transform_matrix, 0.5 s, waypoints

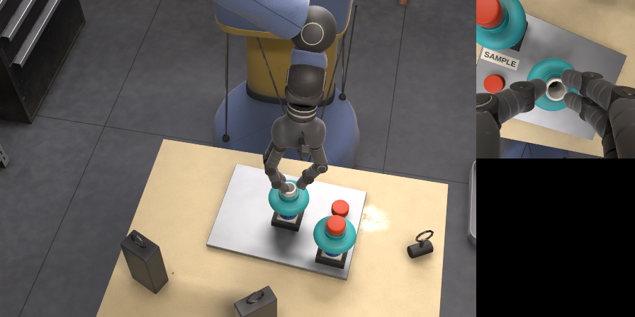R 767 122 170, 26 -5 -96, 18 -98 10, 18, tips 0 -22 176, 15 16 177, -15 21 179. Base. Camera 1621 224 1404, -58 -15 -80, -19 98 -5
matrix: 0.948 0.183 0.259 0.767 0.204 -0.978 -0.055 0.122 0.243 0.105 -0.964 0.170; gripper: 0.018; thumb: 0.000 -0.022 0.176; index: 0.015 0.016 0.177; middle: -0.015 0.021 0.179
base: 0.000 0.000 0.000

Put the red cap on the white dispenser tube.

matrix: 0.823 0.322 0.468 0.746 0.337 -0.940 0.054 0.179 0.457 0.113 -0.882 0.180; gripper: 0.049; thumb: 0.000 -0.036 0.176; index: 0.015 0.035 0.178; middle: -0.015 0.036 0.179
